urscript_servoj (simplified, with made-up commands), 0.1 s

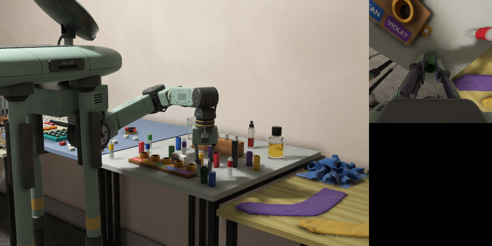R joints -5 102 76 121 72 96 27, 435 -334 48, 0 0 -100, 57 -82 0, 22. Torso joints 618. Base. Camera -848 -1199 512, 79 58 -19, 59 -80 0
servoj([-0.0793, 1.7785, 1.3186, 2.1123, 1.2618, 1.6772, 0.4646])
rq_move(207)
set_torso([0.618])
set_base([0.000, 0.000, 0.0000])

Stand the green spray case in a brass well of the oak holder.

servoj([-0.0791, 1.7837, 1.3108, 2.1084, 1.2538, 1.6818, 0.4658])
rq_move(253)
